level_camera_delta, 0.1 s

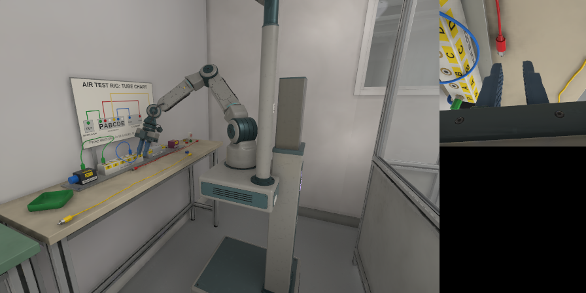R -402 288 976, -28 92 -27, 93 20 -30, 23. Base. Camera 376, 0 25 97, 100 1 0

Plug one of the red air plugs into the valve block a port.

R504510510490507496500 B500500500
